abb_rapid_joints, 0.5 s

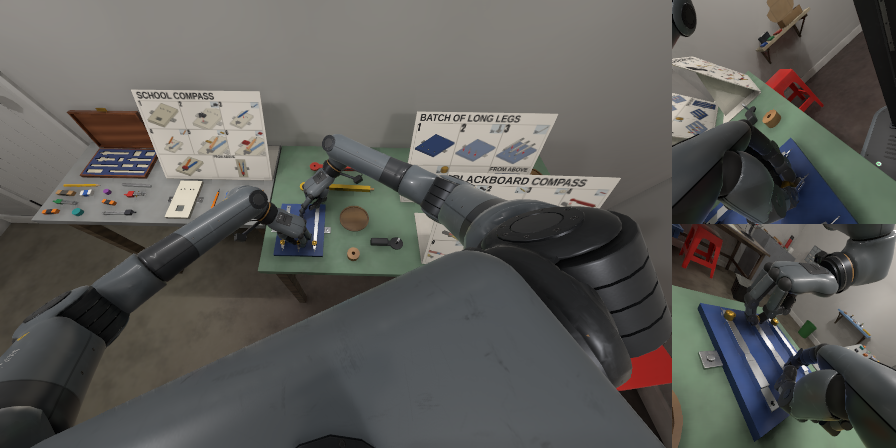R joints 33 33 -38 69 93 -72 -84, 547 -139 21, -2 15 -99, -14 98 15, 0, tips 35 77 94, 30 111 120, 6 40 65, -13 38 59. L joints 43 30 -66 89 92 -64 -72, 428 -31 34, -4 -6 -100, 54 84 -7, 4, tips 18 -36 122, 24 -58 124, 6 -57 124, -14 -43 56. Torso joints 739. Base. Head -24 61. Camera 110 -27 696, 44 -19 -88, -40 -92 0
T_ROB_R: MoveAbsJ [33.5,33.2,-37.5,68.6,92.6,-71.9,-84.0], vmax, fine, tool0;
T_ROB_R: g_MoveTo 0.0;
T_ROB_R: Set_thumb [35.0,77.2,94.1];
T_ROB_R: Set_index [29.6,110.7,120.2];
T_ROB_R: Set_middle [5.6,40.2,64.9];
T_ROB_R: Set_ring [-13.0,37.8,59.5];
T_ROB_L: MoveAbsJ [43.4,30.3,-65.7,88.6,91.5,-64.0,-72.3], vmax, fine, tool0;
T_ROB_L: g_MoveTo 4.2;
T_ROB_L: Set_thumb [18.3,-36.4,122.2];
T_ROB_L: Set_index [24.5,-57.6,124.0];
T_ROB_L: Set_middle [5.6,-56.6,123.8];
T_ROB_L: Set_ring [-13.6,-42.9,56.2];
Set_torso [739.3];
Set_base [0.0,0.0,0.0];
Set_head [-23.7,61.5];

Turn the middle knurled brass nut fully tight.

T_ROB_R: MoveAbsJ [33.5,33.2,-37.7,68.6,92.2,-71.7,-83.9], vmax, fine, tool0;
T_ROB_R: Set_thumb [35.0,77.0,94.3];
T_ROB_R: Set_index [29.5,108.1,121.1];
T_ROB_R: Set_middle [5.6,39.6,65.0];
T_ROB_R: Set_ring [-12.8,37.8,59.4];
T_ROB_L: MoveAbsJ [43.7,30.0,-65.7,88.1,92.0,-64.9,-73.6], vmax, fine, tool0;
T_ROB_L: g_MoveTo 0.0;
T_ROB_L: Set_thumb [20.0,-60.0,112.2];
T_ROB_L: Set_index [23.5,-44.6,118.7];
T_ROB_L: Set_middle [5.6,-43.4,116.6];
T_ROB_L: Set_ring [-13.5,-43.0,56.1];
